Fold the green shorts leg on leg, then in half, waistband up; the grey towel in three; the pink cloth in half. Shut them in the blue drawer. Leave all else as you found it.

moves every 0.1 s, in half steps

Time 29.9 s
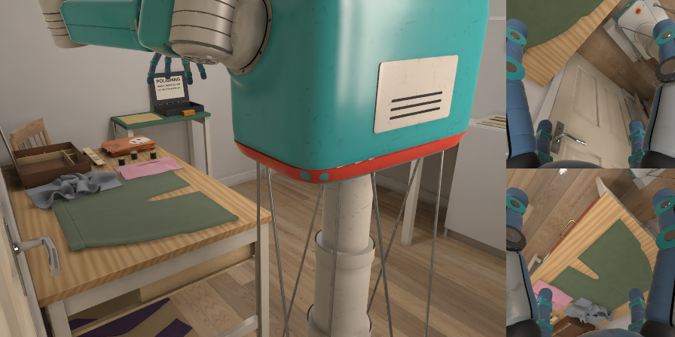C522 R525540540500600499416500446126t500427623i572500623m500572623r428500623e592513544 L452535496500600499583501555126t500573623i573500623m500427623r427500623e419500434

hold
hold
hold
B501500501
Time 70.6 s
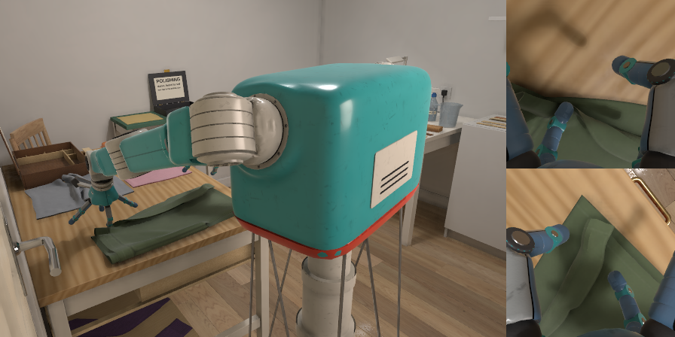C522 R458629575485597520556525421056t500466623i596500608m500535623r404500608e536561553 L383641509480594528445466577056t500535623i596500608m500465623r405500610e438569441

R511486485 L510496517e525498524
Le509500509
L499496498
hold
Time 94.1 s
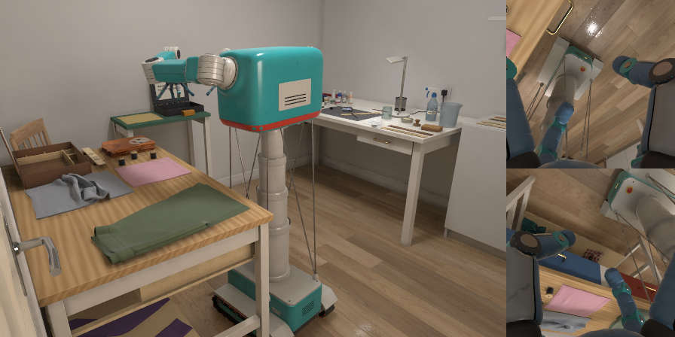C522 R461595753495598483535486408043t500473623i596500608m500529623r404500608e535550769 L402587718500600500447500585053t500534622i594500611m500468622r407500611e399547647

R465520475480518504500t500501500i500500501m500497500r499500500 L492492475500494500500t500503501i503500497m500496501r498500498
R467520473480520504500t500510497i498500502m500487496r502500502 L493490474500496500500r498500498
R468520469480520504500t500498502i501500499m500503503r500500499 L495488473500496500500
R468520469478522505500t500504499i500500499m500493498r501500501 L495488473r498500498
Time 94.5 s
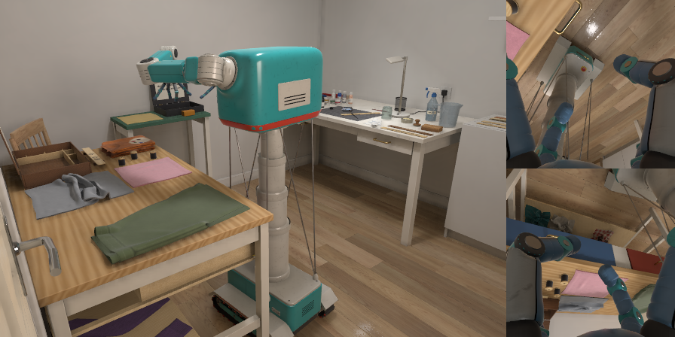C522 R453600747489595470523473407027t500479621i595500610m500519620r406500610e531556767 L400586713499600500444499583058t500536623i593500611m500465623r408500612e396547642

R467522471477522507500t500496502i502500498m500505502r498500498 L496488474500496500500
R465522469478522505500 L495488473500496500500r498500498e485492473
R466522466478522505500m500506502 L494488471500496500500r495500496e485484473
R466522466477524507500i503500497r497500497 L494488471500496500500e486486475
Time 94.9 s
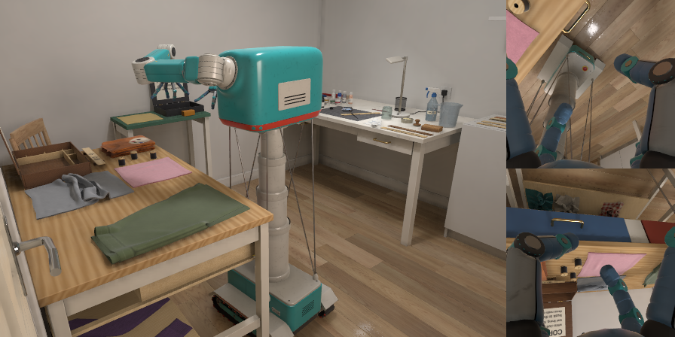C522 R445605740479588457509458410034t500476623i594500610m500523622r406500611e529563764 L398584708499600501442499581059t500537623i593500611m500464623r408500613e392545636

R464524467475524505500i503500497m500501501 L495488473499496498500e488490474
R464524467475524505500 L495488473499496498500
R463524466477524507500i502500498r498500498 L494488471500496500500
R466524466477524507500 L495488470500496500500
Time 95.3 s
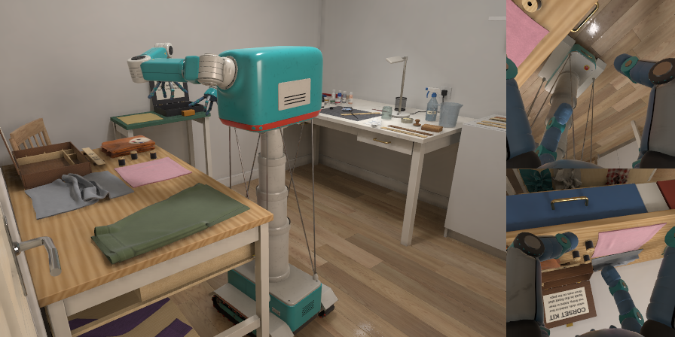C522 R438610734469579448496444417036t500475623i594500610m500525623r406500611e527571760 L397582703500600500440500580059t500537623i593500611m500464623r404500609e390543631

R466524466475524505500 L497488471500496500500
R466524466475524505500 L495488473500496500500e490486477
R464524467478522505500i502500498r498500498e495534478 L493488474500496500500e491480474
R465522469478522505500e493532477 L495486473500496500500e491480474
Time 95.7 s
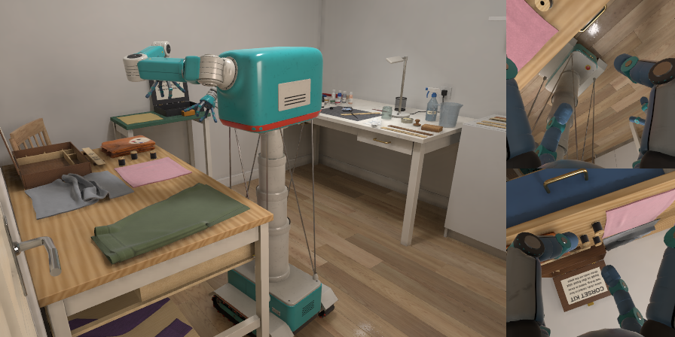C522 R430615727456568441485430430036t500475623i594500611m500525623r407500611e525580755 L395580697500600500437499578059t500537623i593500611m500464623r404500609e388541625

R467520468478522505500e495534473 L495488473500496500500
R470522468478522505500i502500498r498500498e497536471 L495488473500496500500
R468522469478522505500 L495488475499496498500
R470522471478522505500r498500498 L496490477499496498500
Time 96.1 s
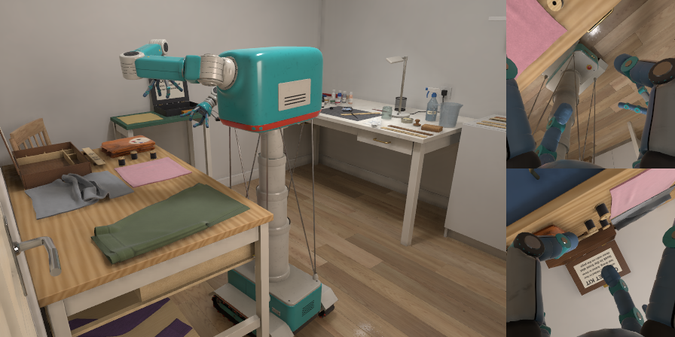C522 R422620720444556439478419446036t500475623i593500612m500525623r408500612e524587749 L394578691500600500435499576059t500537623i593500611m500464623r404500609e386538620

R471520472480520504500i502500498r495500496 L496490477500496500500
R474518472483518504500 L496490477
R474516472483518504500i502500498 L496490477500498500500
R476516476483516504500i502500498 L497490479500496500500
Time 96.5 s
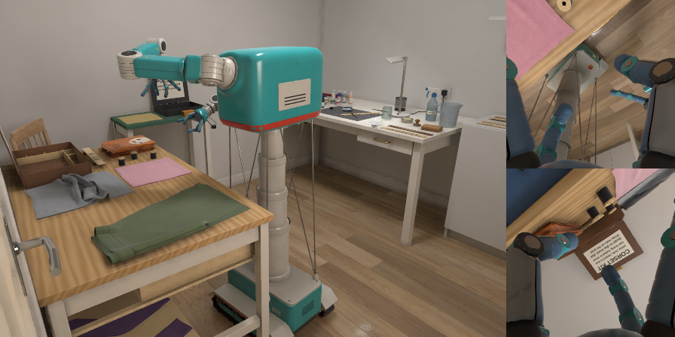C522 R414625714432544441473411464036t500475623i591500613m500525623r405500610e522593741 L393577686500600500433500574059t500537623i593500611m500464623r404500609e385538615

R478516477484516503500 L497490481
R479512479487514503500 L497490484500498500500
R482510482489512502500i504500497 L497492484500498500500
R486508483490512503500 L498492486
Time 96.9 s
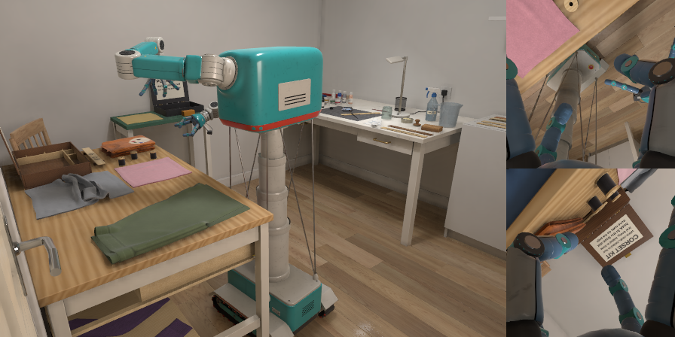C522 R409629709426537444472407477036t500475623i590500614m500525623r404500609e521597735 L392575683500600500431500573059t500537623i593500611m500464623r404500609e385537612

R492504488494508502500
R499500496i503500497
Ri503500497
Ri503500497
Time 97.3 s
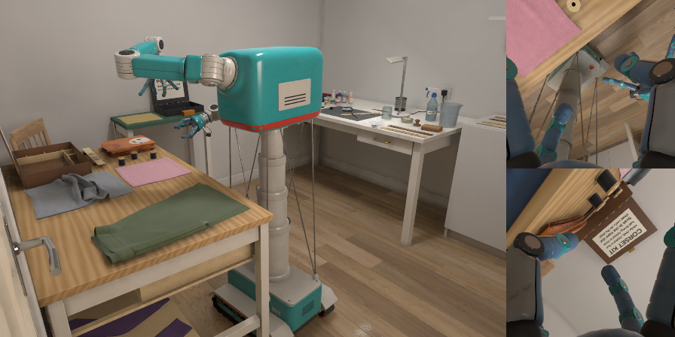C522 R408630708424534446472406480036t500475623i593500611m500525623r404500609e520599732 L392575682500600500431500573059t500537623i593500611m500464623r404500609e385537611

Ri502500498
hold
R500496500
R500494500i502500498
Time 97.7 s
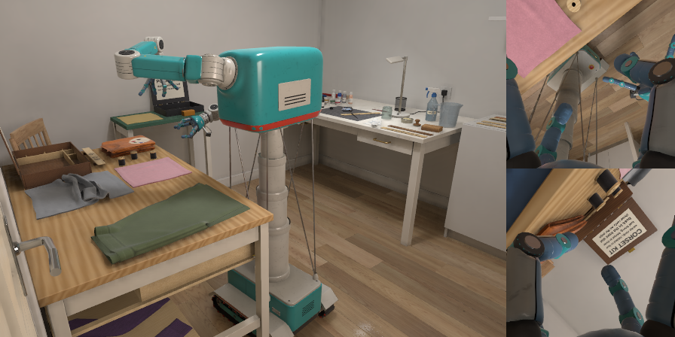C522 R408630708424534446472406480036t500475623i592500612m500525623r404500609e520598733 L392575682500600500431500573059t500537623i593500611m500464623r404500609e385537611

Ri502500498
Ri502500498
hold
hold
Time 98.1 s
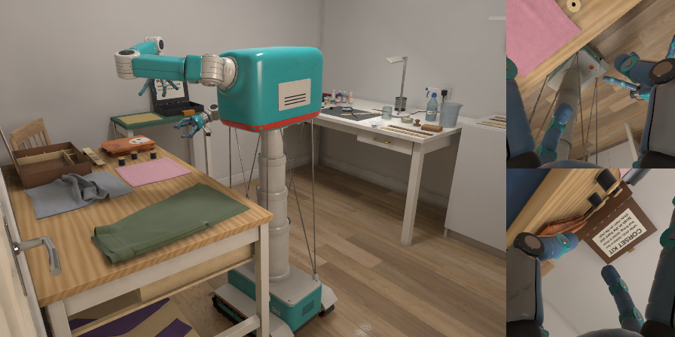C522 R408630708424534445472406480036t500475623i590500614m500525623r404500609e520598733 L392575682500600500431500573059t500537623i593500611m500464623r404500609e385537611

R502500499 L502498499
R502508499e501518492 L502508499e498512501
R500520497e501536486 L502520499e498528501
R502534499e500550484 L502532499e498540501
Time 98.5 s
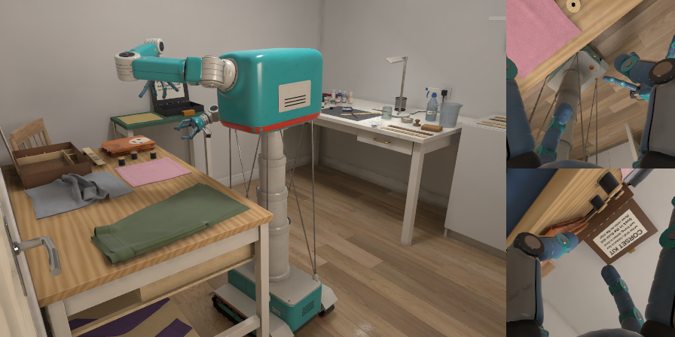C522 R408632708424534445472406480036t500475623i590500614m500525623r404500609e520602731 L392578682500600500431500573059t500537623i593500611m500464623r404500609e385540611

R502542499e500554484 L502542499e498546501
R502550499e497554481 L502550499e498552501
R502548499e497550484 L502548499e498550501
R500540497e499546493 L502538499e498542501
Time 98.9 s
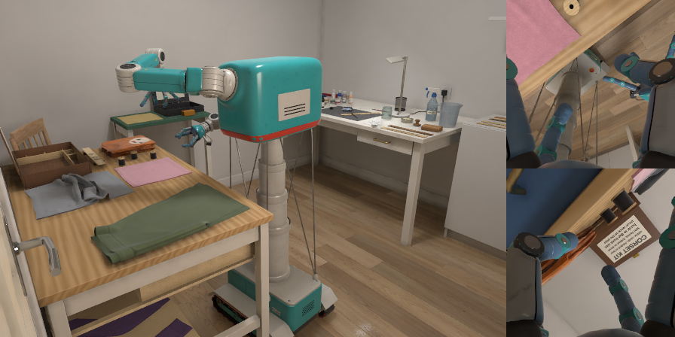C522 R408643708424534445472406480036t500475623i590500614m500525623r404500609e520613727 L391589682500600500431500573059t500537623i593500611m500464623r404500609e384550611

R502534499e500546497 L502534499e498540501
R502536499e499546496 L502536499e498542501
R502536499e499546496 L500536497e498542501
R500536500e499546496 L500538497e497542503
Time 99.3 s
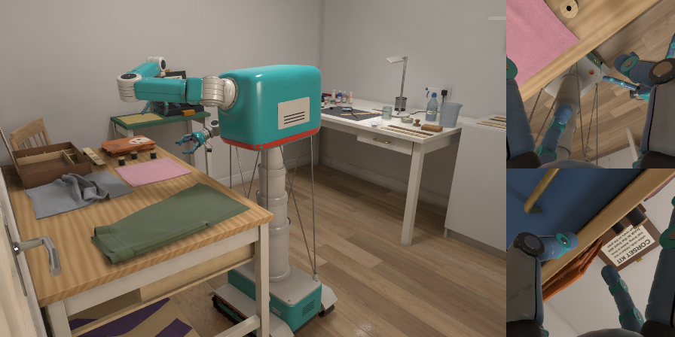C522 R408651708424534445472406480036t500475623i590500614m500525623r404500609e520623726 L392596682500600500431500573059t500537623i593500611m500464623r404500609e384559611

R502538499e499546496 L502538499e497544503
R502538499e500546497 L502536499e497542503
R502536499e500546497 L502536499e497542503
R502534499e500546497 L502534499e497540503
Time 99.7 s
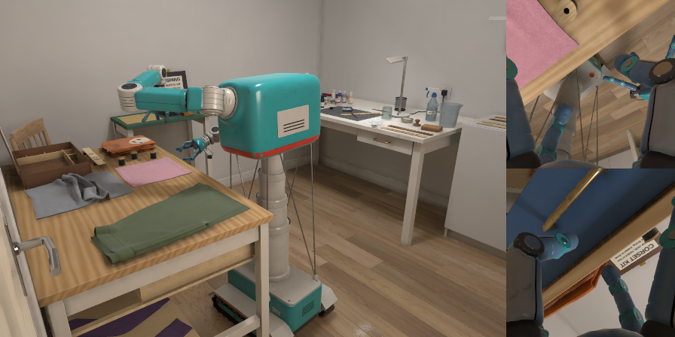C522 R408661708424534445472406480036t500475623i590500614m500525623r404500609e520633726 L391606682500600500431500573059t500537623i593500611m500464623r404500609e383569612

R502534499e500546497 L502534499e497540503
R500536500e500546497 L502536499e497542503
R500536500e500548497 L502536499e497544503
R500530500e500548500 L502530499e495542504
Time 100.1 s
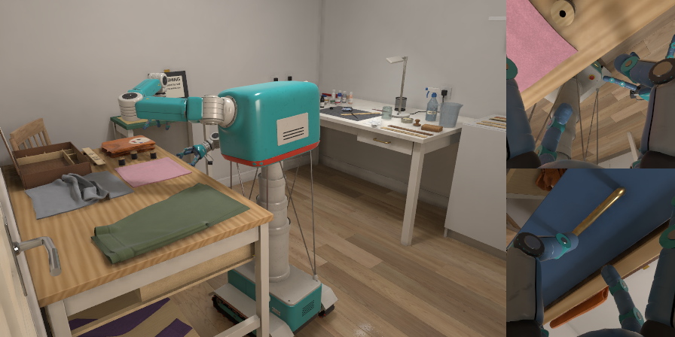C522 R408669708424534445472406480036t500475623i590500614m500525623r404500609e520643725 L392615682500600500431500573059t500537623i593500611m500464623r404500609e382578612

R502518499e501542502 L502518499e495534504
Re500524500
hold
hold
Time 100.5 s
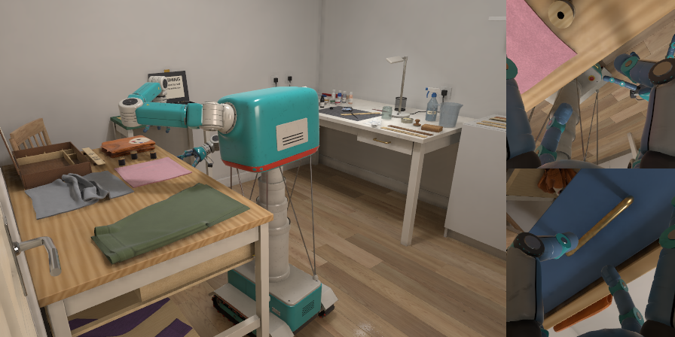C522 R408672708424534445472406480036t500475623i590500614m500525623r404500609e520649725 L392617682500600500431500573059t500537623i593500611m500464623r404500609e382582612

hold
hold
hold
Re501496510
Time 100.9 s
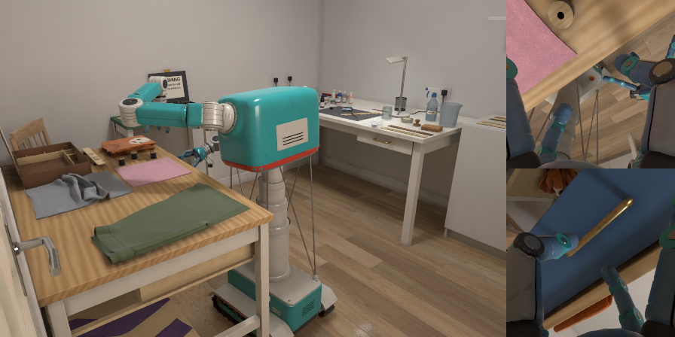C522 R408672708424534445472406480036t500475623i590500614m500525623r404500609e520649725 L392617682500600500431500573059t500537623i593500611m500464623r404500609e382582612

Re502490524
Re502486533
Re502484533
R496498495e497484524
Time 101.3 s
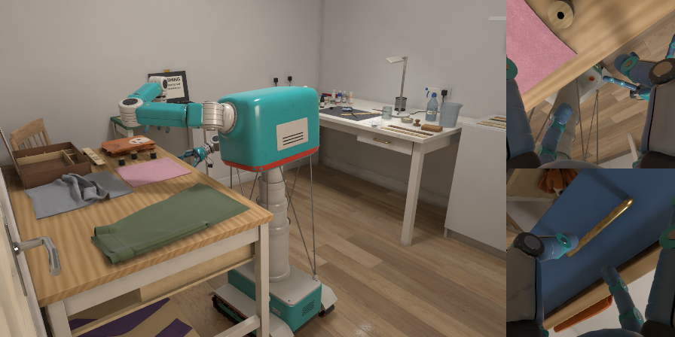C522 R408672708424534445472406480036t500475623i590500614m500525623r404500609e521646731 L392617682500600500431500573059t500537623i593500611m500464623r404500609e382582612

R488502489e485488505
R477506483
R469506476
R465510475
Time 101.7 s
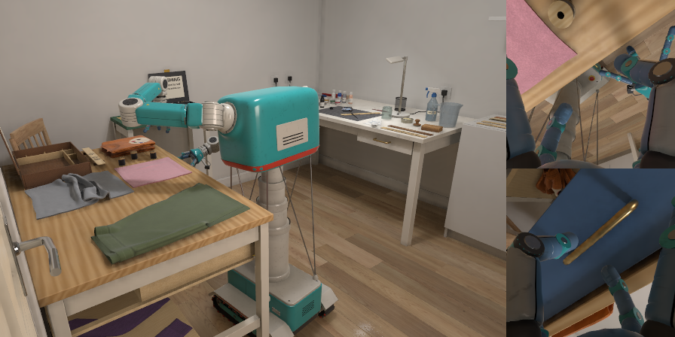C522 R404673705424534445472406480036t500475623i590500614m500525623r404500609e516643729 L392617682500600500431500573059t500537623i593500611m500464623r404500609e382582612

R465512475
R467512473
R471510478e458472473
R477506483500500500500e466474482
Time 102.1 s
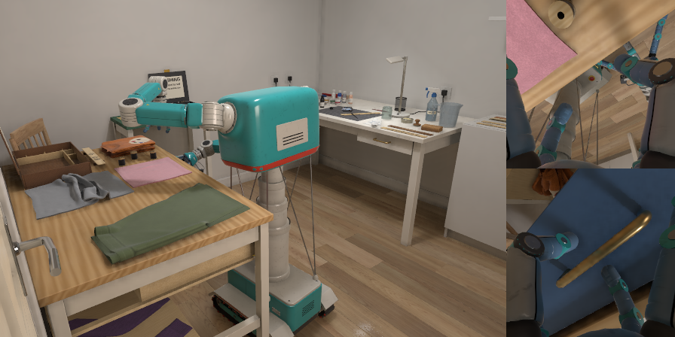C522 R396677700424534445472406480036t500475623i590500614m500525623r404500609e506638722 L392617682500600500431500573059t500537623i593500611m500464623r404500609e382582612

Re482484492
R499498496
hold
hold
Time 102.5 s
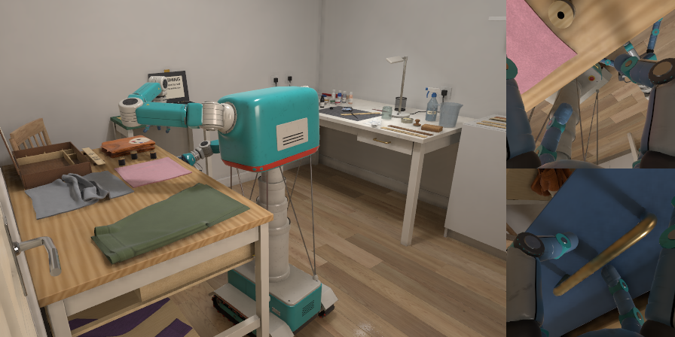C522 R395677699424534445472406480036t500475623i590500614m500525623r404500609e504636721 L392617682500600500431500573059t500537623i593500611m500464623r404500609e382582612

hold
hold
R501498502
hold
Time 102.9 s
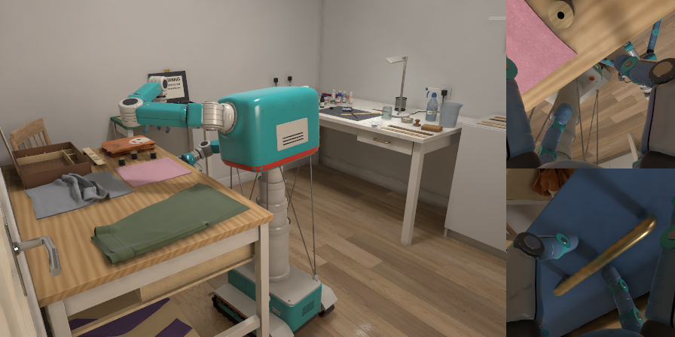C522 R395677699424534445472406480036t500475623i590500614m500525623r404500609e504636721 L392617682500600500431500573059t500537623i593500611m500464623r404500609e382582612

hold
Rt500502500i506500495m500497500
R502498499t500504500m500495500
Rt500504500m500495500
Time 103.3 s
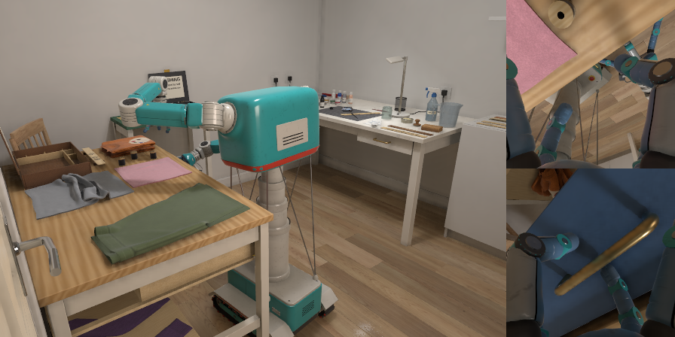C522 R395677699424534445472406480032t500477623i593500611m500523623r404500609e504636721 L392617682500600500431500573059t500537623i593500611m500464623r404500609e382582612

Rt500504500i503500497m500495500
Rt500504500m500495500
Rt500504500m500495500
Rt500504500m500494500
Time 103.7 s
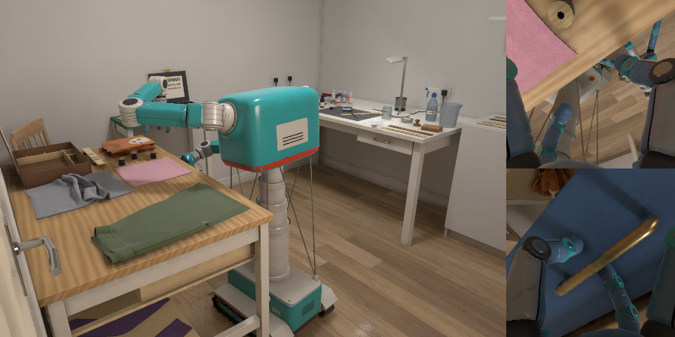C522 R395677699424534445472406480022t500482623i594500611m500517623r404500609e504636721 L392617682500600500431500573059t500537623i593500611m500464623r404500609e382582612

Rt500504500m500494500
Rt500504500m500494499
Rt500504500m500494499
Rt500504500m500494500
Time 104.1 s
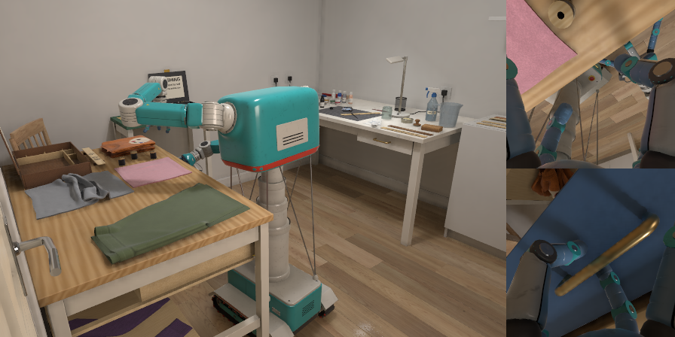C522 R395677699424534445472406480012t500486623i593500611m500511623r404500609e504636721 L392617682500600500431500573059t500537623i593500611m500464623r404500609e382582612

Rt500505500
Rt500505500m500495500
Rt500505500m500495499
Rt500505500
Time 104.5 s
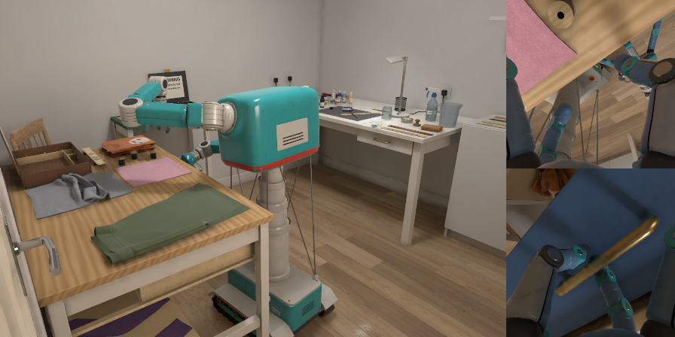C522 R395677699424534445472406480001t500492623i593500611m500506624r404500609e504636721 L392617682500600500431500573059t500537623i593500611m500464623r404500609e382582612

Rt500505500m500497500
Rt500505497m500491495r500500499
Rt500513491i501500500m500478486r502500502
Rt500521484i498500502m500469474r504500504
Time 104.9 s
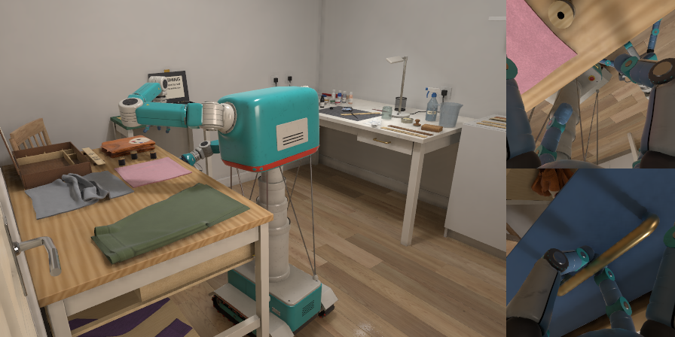C522 R395677699424534445472406480000t500495623i593500611m500504624r405500610e504636721 L392617682500600500431500573059t500537623i593500611m500464623r404500609e382582612

Rt500524481i495500504m500463469r505500504
R505498503t500522483i495500504m500465470r506500505
R511496507i494500504r505500504
R519494513i496500503m500464468r506500504
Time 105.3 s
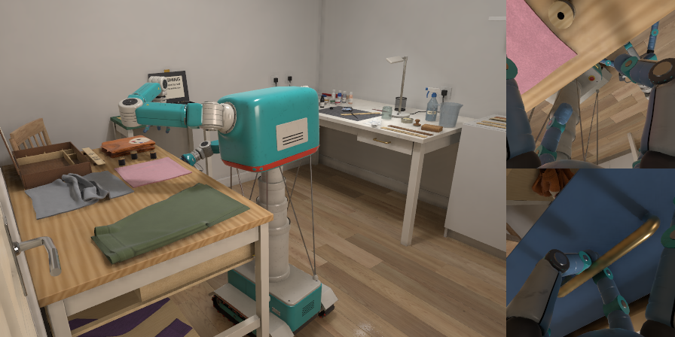C522 R395678699424534445472406480000t500499621i588500615m500503625r412500615e505637721 L391617682500600500431500573059t500537623i593500611m500464623r404500609e382582612

R524494516i497500502m500463467r503500502
R528494518i496500503m500463466r502500501
R531494521i497500502r503500502
R534494524
